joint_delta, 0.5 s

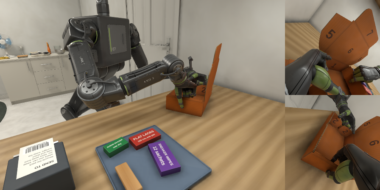R joints 44 32 -45 97 68 -72 -39, 492 -86 42, 16 -2 -99, 18 98 1, 10, tips 16 29 124, 16 64 125, 6 45 59, -10 42 58, -21 41 52. L joints 15 14 4 84 93 -64 8, 516 125 83, -8 -99 -11, -100 9 -2, 70, tips 15 12 123, 15 -101 125, 6 -44 74, -10 -40 66, -22 -39 60. Torso joints 373. Base. Camera 610 -738 349, -42 83 -38, 90 44 -3

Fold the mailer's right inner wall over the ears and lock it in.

R503504503508506491507490t499506499i501494499m500499506r500499501l500500500 L499500500501500500501501t500500500i500496498m501501500r500500500l501500499 B500500500
